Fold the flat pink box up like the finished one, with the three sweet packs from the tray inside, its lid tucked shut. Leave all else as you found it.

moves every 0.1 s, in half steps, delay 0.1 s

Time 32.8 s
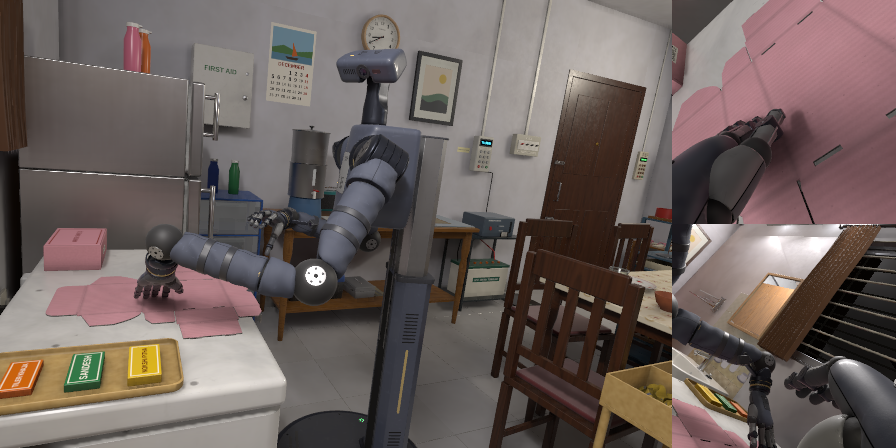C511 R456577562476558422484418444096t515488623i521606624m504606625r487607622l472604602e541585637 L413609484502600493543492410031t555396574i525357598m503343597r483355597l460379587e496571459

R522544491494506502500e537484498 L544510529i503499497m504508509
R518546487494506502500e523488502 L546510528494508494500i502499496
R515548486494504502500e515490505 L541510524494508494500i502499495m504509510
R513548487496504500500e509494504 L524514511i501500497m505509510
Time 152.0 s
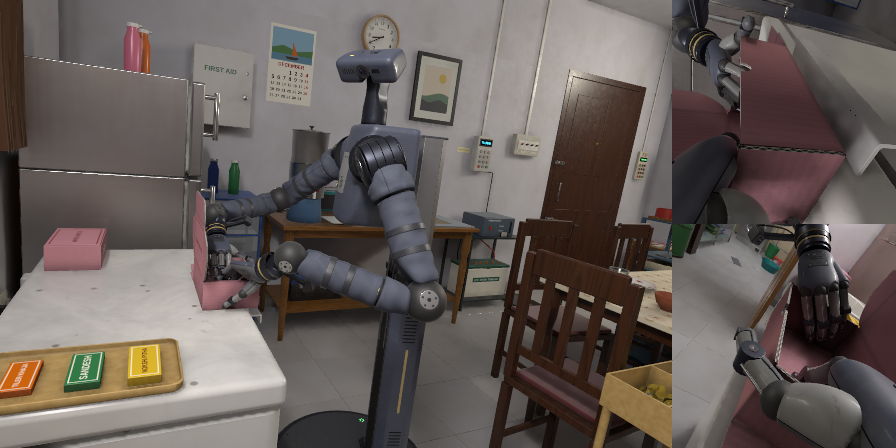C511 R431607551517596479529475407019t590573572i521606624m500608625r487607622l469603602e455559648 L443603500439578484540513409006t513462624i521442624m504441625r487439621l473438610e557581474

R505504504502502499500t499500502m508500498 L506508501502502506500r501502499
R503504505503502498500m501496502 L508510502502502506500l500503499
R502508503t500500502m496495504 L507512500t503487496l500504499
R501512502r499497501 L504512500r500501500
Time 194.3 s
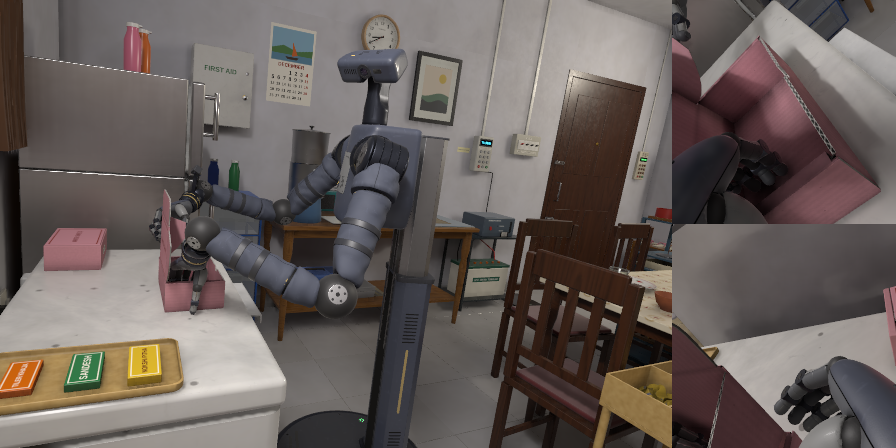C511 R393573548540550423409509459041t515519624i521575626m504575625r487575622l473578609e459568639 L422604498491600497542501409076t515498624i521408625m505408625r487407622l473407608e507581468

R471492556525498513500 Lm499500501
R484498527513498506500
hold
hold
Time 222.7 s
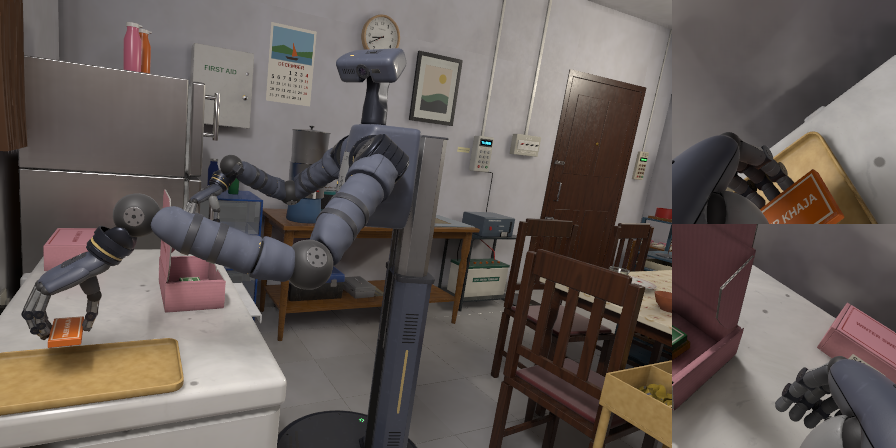C511 R406575579515597480418501443049t515515624i521579626m503579626r487579622l473581609e463554665 L396587424499600499592501540041t515482625i521426625m503427625r487427621l473431610e494560448

L568480575502498499500t499488498r501501500
L568482575
L568484578
L567488581
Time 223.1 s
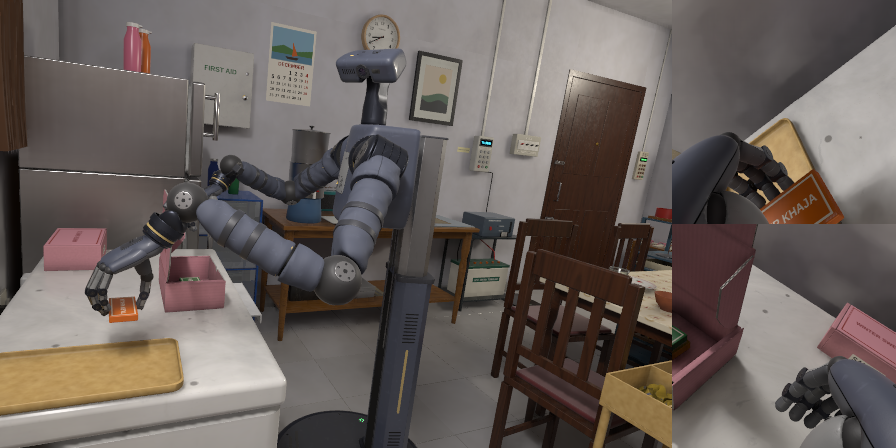C511 R406576579515597480418501443049t515515624i521579626m503579626r487579622l473581609e463554665 L411583441499600500591501542041t515482625i521426625m503427625r488427622l473431610e508565446

L564494583
L562498584502498499500
L562500584
L554500586
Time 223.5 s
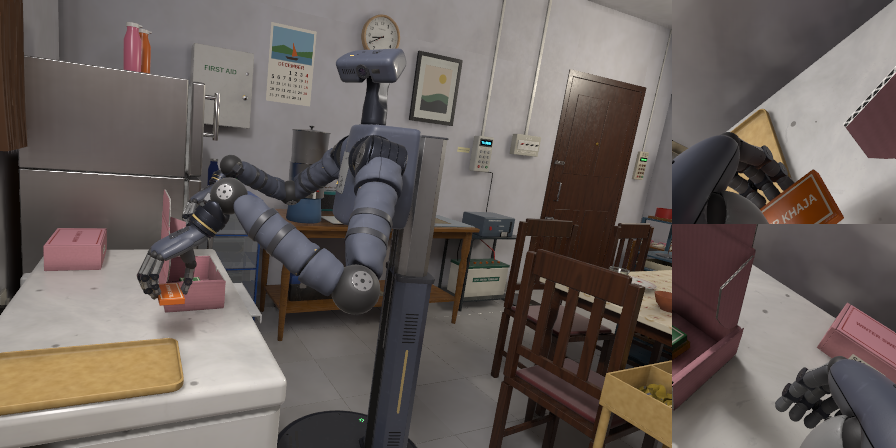C511 R406575579515597480418501443049t515515624i521579626m503579626r487579622l473581609e463554665 L425581459499600500591501542041t515482625i521426625m503427625r488427622l473431610e517570448

L540500593
L514500597
L484500598
L465500598
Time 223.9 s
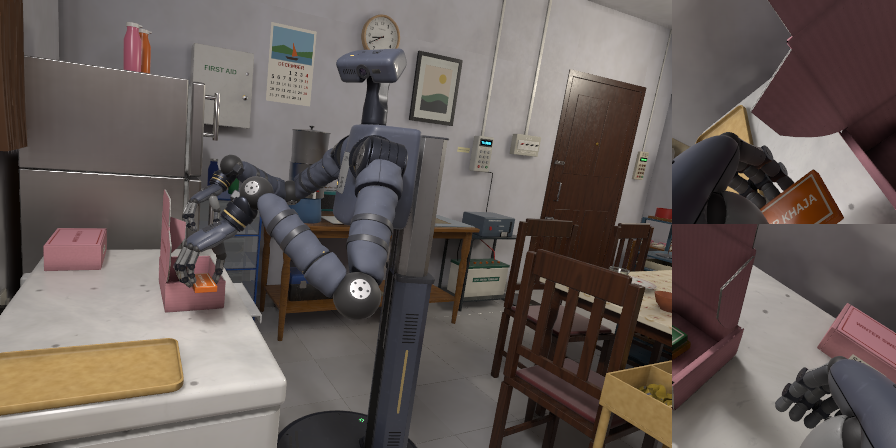C511 R406575579515597480418501443049t515515624i521579626m503579626r487579622l473581609e463554665 L434581479499600500591501542041t515483625i521426625m503427625r488427622l473431610e516575455

L456500596
L454500593
L454498593
L458506588
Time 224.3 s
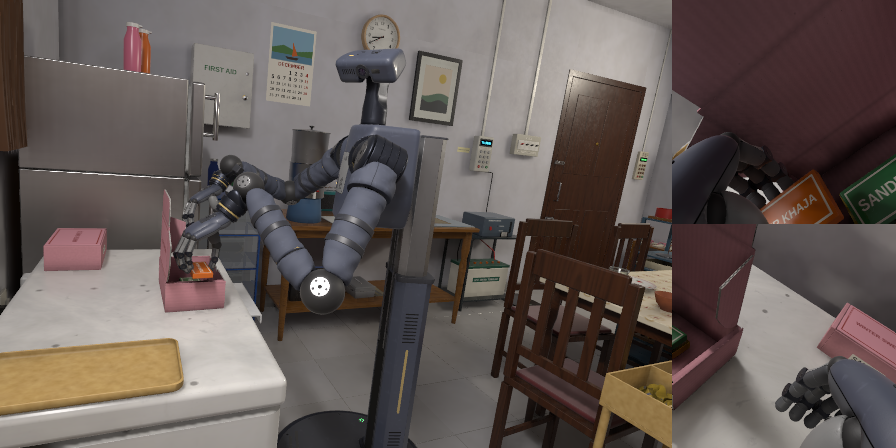C511 R405576579515597480418501443049t515515624i521579626m503579626r487579622l473581609e463554665 L425581500500600500591500542041t515483625i521426625m503427625r488427622l473431610e499579469

L465522576
L476540553
L489556524
L498556504
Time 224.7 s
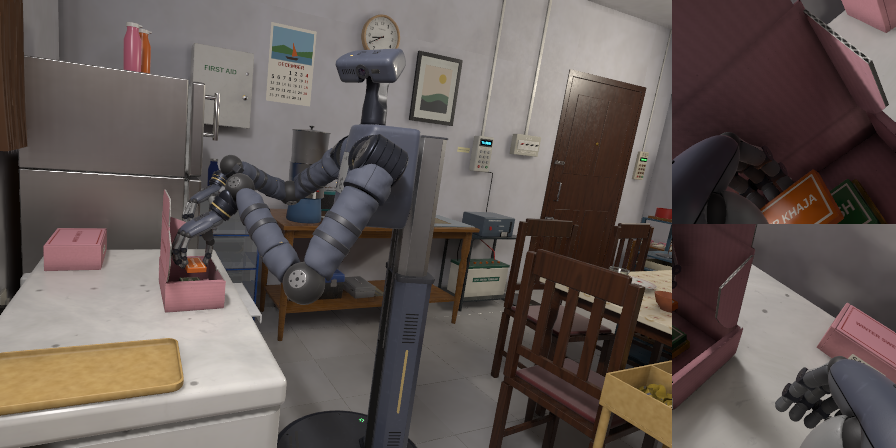C511 R405576579515597480418501443049t515515624i521579626m503579626r487579622l473581609e463554665 L417586517500600500591500542041t515483625i521426625m503427625r488427622l473431610e490580481

L501536497e517504489
L502520499
L500516500
L501512502
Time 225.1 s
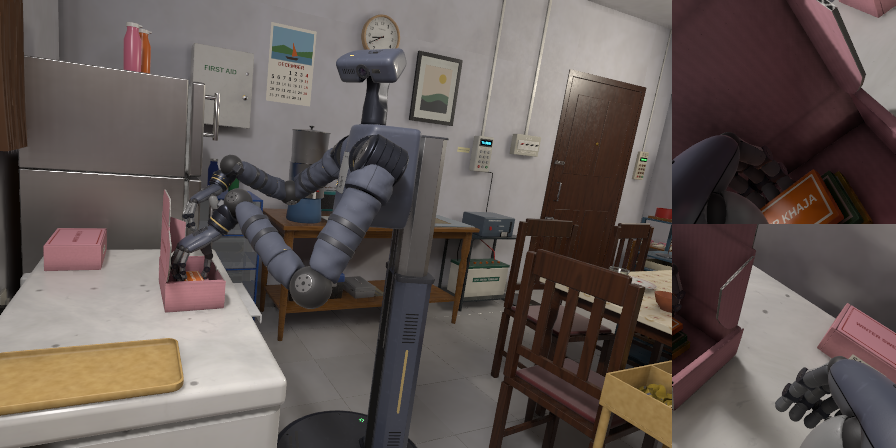C511 R406575579515597480418501443049t515515624i521579626m503579626r487579622l473581609e463554665 L416595517500600500591500542041t515483625i521426625m503427625r488427622l473431610e494582480

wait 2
L500500500
hold
Lt499494499i500503500m501503499r500501500
Lt500499500i500500501m500501500r500500501
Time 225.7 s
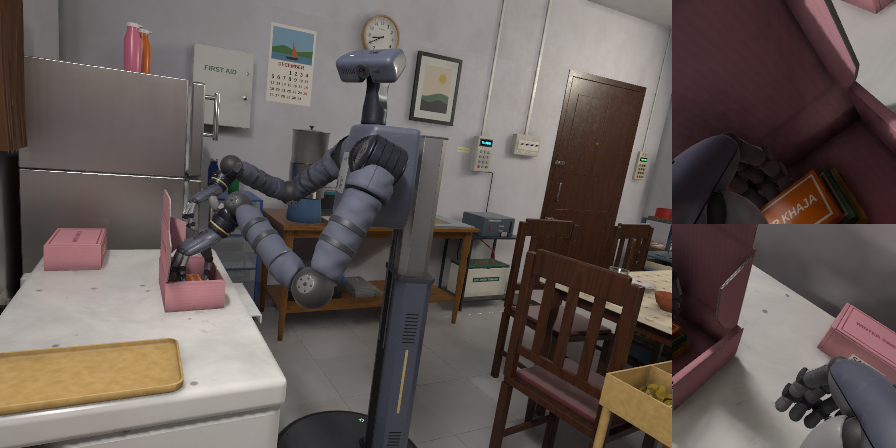C511 R406576579515597480418501443049t515515624i521579626m503579626r487579622l473581609e463554665 L416596517500600500591500542042t515483625i521426626m504427625r488427622l473431610e495582480

Lt500501500i500498500m500498500r500498500l500498500
Lt500502500i500497500m500497500r500497500l500497500
Lt500503500i500496499m500496500r500496499l500495500
Lt500507500i500493500m500492500r500491500l500488500
Lt500509500i500490500m500489500r500489500l500486500
Ll500489500
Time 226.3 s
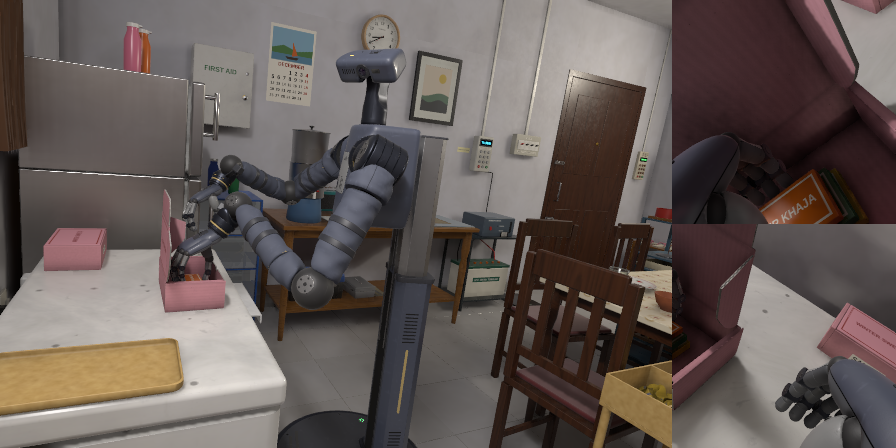C511 R406576579515597480418501443049t515515624i521579626m503579626r487579622l473581609e463554665 L416596517500600500591500542051t515487625i521421625m504421626r488421622l473424610e495582480

Lt500503500m500496500
Ll500497499
hold
L500498500
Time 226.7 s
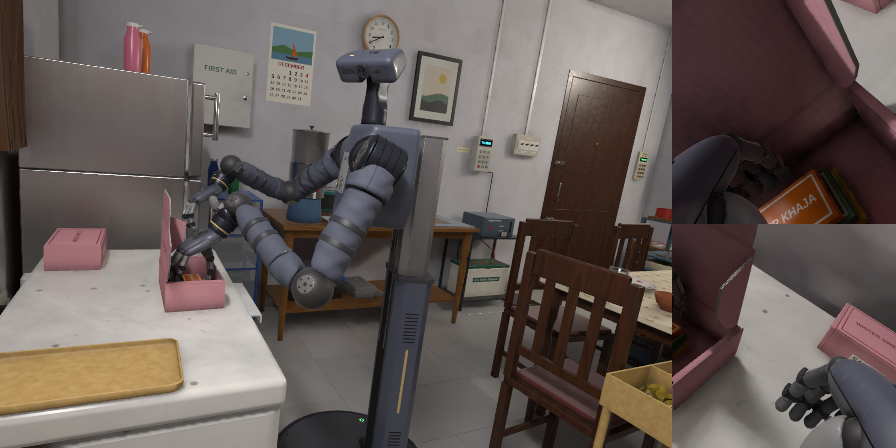C511 R406576579515597480418501443049t515515624i521579626m503579626r487579622l473581609e463554665 L416596517500600500591500542065t515494625i521413626m504413626r488413622l473412610e495582480

L502480499
L503448501
L510434486504500500500
L521440458512500504500
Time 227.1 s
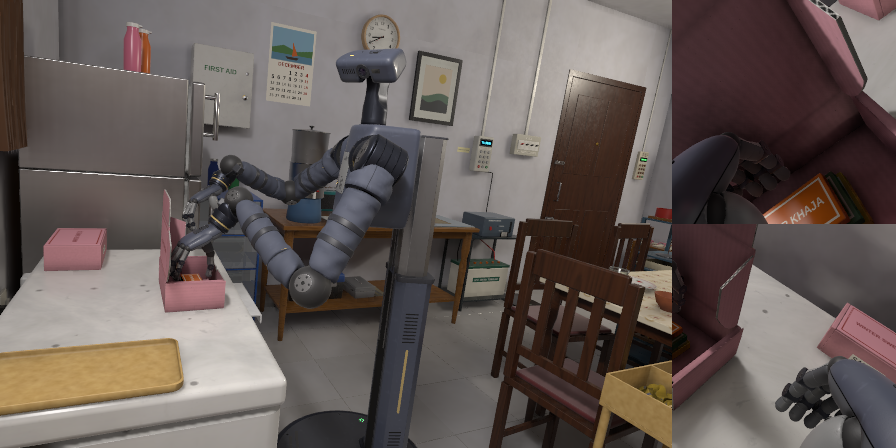C511 R406575579515597480418501443049t515515624i521579626m503579626r487579622l473581609e463554665 L417591517499600501591500542065t515494625i521413626m504413626r488413622l473411609e493581481

L534460429519500507500
L542482410526500507500
L544494401529500508500
L544496401528500511500
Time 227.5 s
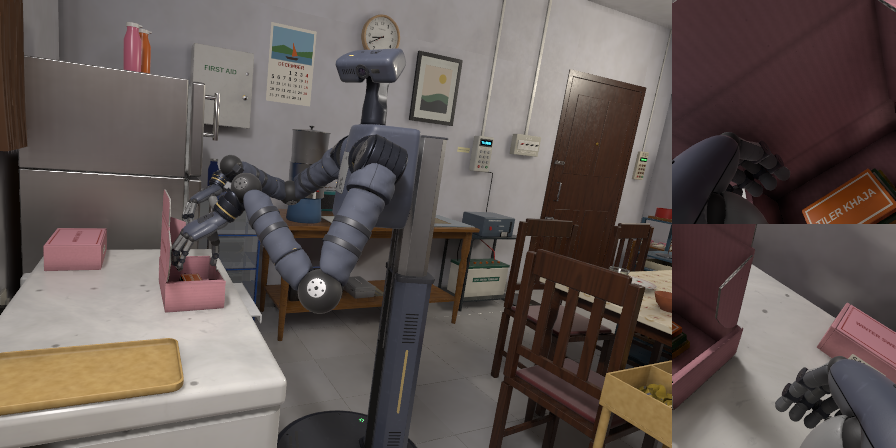C511 R406576579515597480418501443049t515515624i521579626m503579626r487579622l473581609e463554665 L423581504495599515591498542065t515494625i521413626m504413626r488413622l473411609e502581471

R509502485504500502500 L543496402528498511500
R527504452509500504500 L541496401530498510500
R538506429512502504500 L525498404531498509500
R541506422513502506500 L500498413532498510500
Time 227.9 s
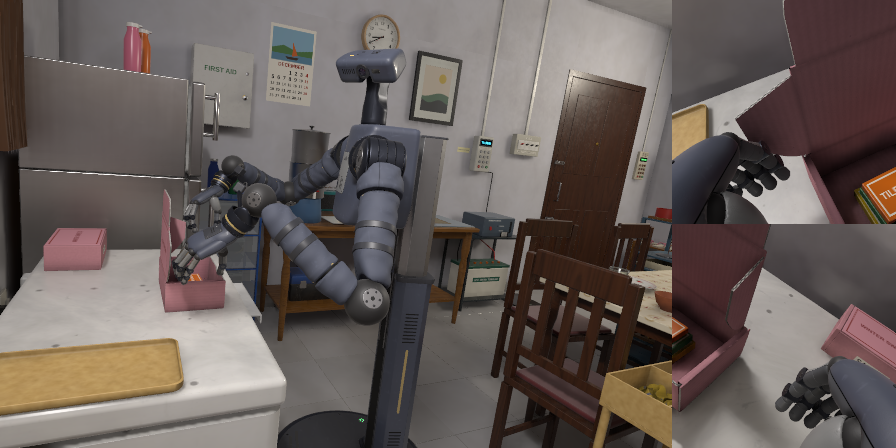C511 R408576574514598483418502443049t515515624i521579626m503579626r487579622l473581609e461555662 L433580483488592536591496542065t515494625i521413626m504413626r488413622l473411609e527580460

R541508422512502504500 L470498427534496509500
R539508426512502504500 L447500441534496509500
R539506426513500506500 L431500451534496509500
R540506425513500506500 L426500454534496509500
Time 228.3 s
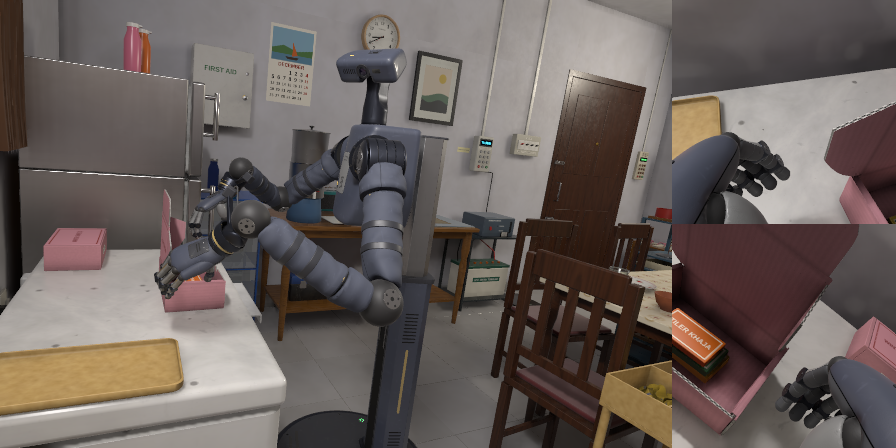C511 R417578558510599492417504445049t515515624i521579626m503579626r487579622l473581609e455559647 L427579467480579558590492542065t515494625i521413626m504413626r488413622l473411609e529579459

R540510425510502505500 L427502463534496509500
R540514428510502505500 L428504479534496509500
R531526445509500504500 L437506504531496509500
R518546468506500501500e504512472 L449508532525494506500
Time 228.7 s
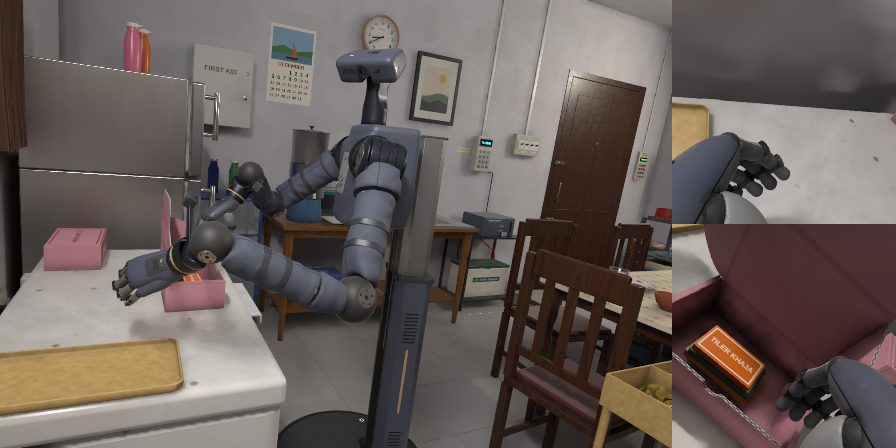C511 R426580541505600501416505446049t515515624i521579626m503579626r487579622l473581609e450562629 L411579460474559577590487541065t515494625i521413626m504413626r488413622l473411609e515578460

R510560486 L460508549519494504500
R503562498500500500500 L464508556517496504500
R501562502 L472506541512498504500
R501562502 L487504517
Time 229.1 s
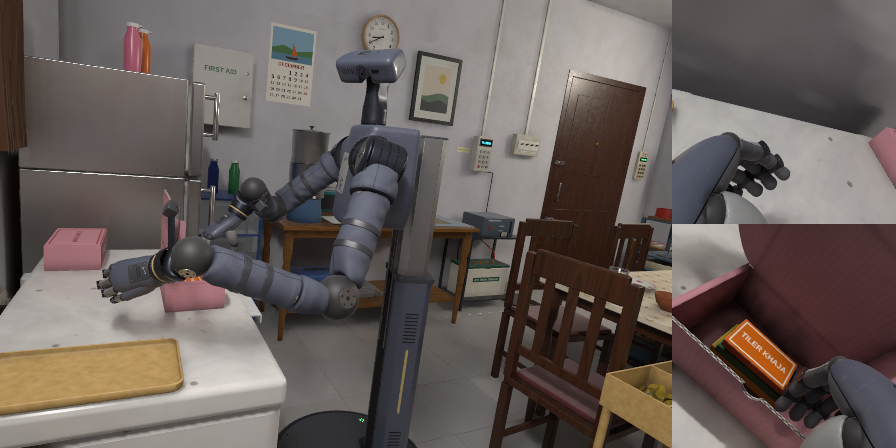C511 R429592537505600504416506446049t515515624i521579626m503579626r487579622l473581609e453565626 L400580469469544585589483541065t515494625i521413626m504413626r488413622l473411609e508581467

R501552502
R500532500
R500520500
R501516502
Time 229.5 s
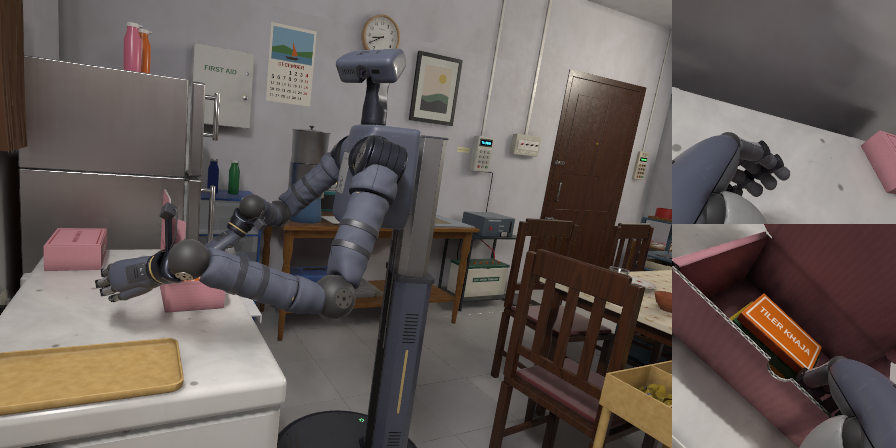C511 R429603537505600504416506446049t515515624i521579626m503579626r487579622l473581609e457569628 L399581471469541585590483541065t515494625i521413626m504413626r488413622l473411609e507582469

R501522502
R503528501m501501500
R504530502 L497502499502500499500
Ri500503501m501503501
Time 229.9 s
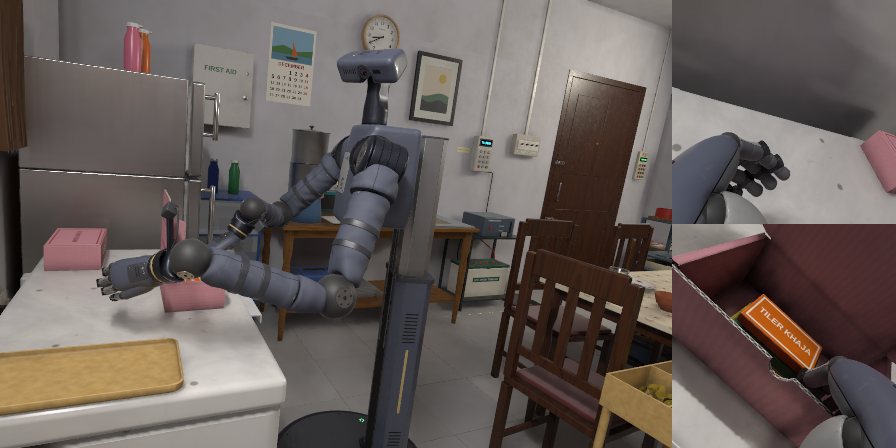C511 R428603537502600502416503446046t515515624i521576625m503577625r487579622l473581609e458570628 L399580472468542585590483541065t515494625i521413626m504413626r488413622l473411609e507582469

Ri500504501
Rm501504501
Ri500505501
hold
Ri501506502m500504502
Ri501506502m500504502 L495502496
Ri501507502 L492504495
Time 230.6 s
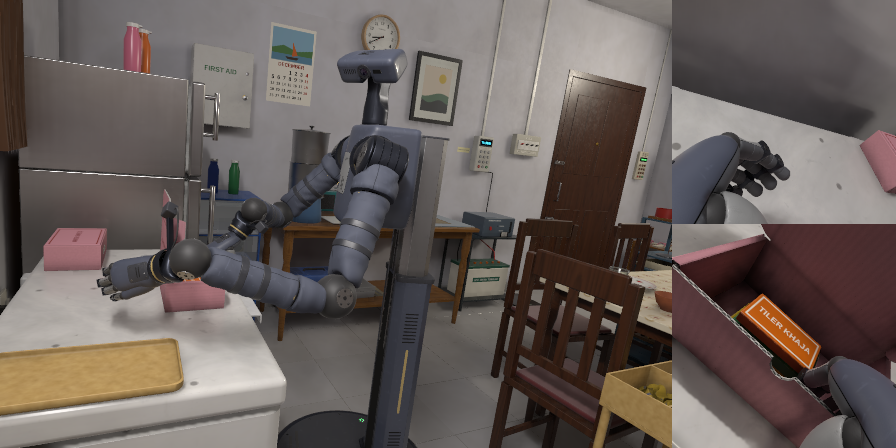C511 R428604537501600501416502446047t515515624i520576625m504578625r487579622l473581609e458570628 L399580472469541586590483541065t515494625i521413626m504413626r488413622l473411609e507582469

R502530503m500505501 L493504497
Ri501507501
Ri501508501
hold
Ri502509501 L505508504
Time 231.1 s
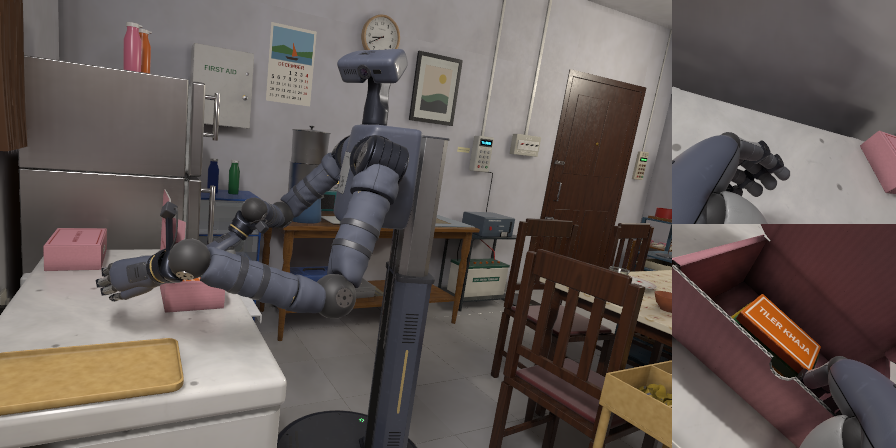C511 R428603537501600501416502446048t515515624i520577625m504579625r487579622l473581609e458570629 L399580472469541586590483541065t515494625i521413626m504413626r488413622l473411609e506582469

L514512510
L517514513
Ri502510501m500504502 L517514513
L519512512
